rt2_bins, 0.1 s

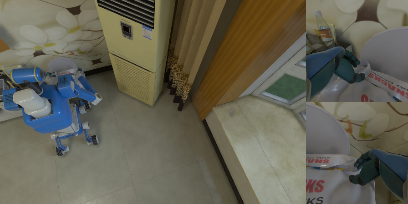R 463 -250 460, 23 41 -88, 87 -50 0, 33, tips 15 24 124, 21 71 125, 4 73 125. L 504 9 493, 45 -38 -81, -65 -76 0, 33, tips 15 -23 124, 21 -72 125, 4 -72 125. Base. Camera -937 -635 2406, 37 -16 -91, -32 -95 3

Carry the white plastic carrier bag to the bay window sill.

0 130 131 119 128 128 128 169 128 123 128 128 131 129 127 129 128 129 127 123 128 127 129 189 127 136 130 128 124 130 128 126 129 128 128 128
